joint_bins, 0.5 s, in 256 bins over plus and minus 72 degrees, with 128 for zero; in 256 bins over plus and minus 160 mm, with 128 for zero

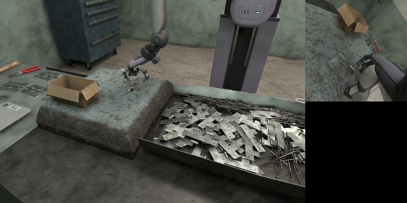R joints 127 33 -11 118 53 43 -14, 371 -389 119, 0 0 -100, 25 -97 0, 38, tips 12 4 96, 13 74 96, 5 37 62, -8 34 55. Torso joints 593. Camera 1054 -22 518, -77 -33 -55, -39 92 0

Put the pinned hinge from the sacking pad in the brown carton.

122 129 131 124 126 128 130 101 128 132 124 128 123 124 128 128 128 128 128 128 128
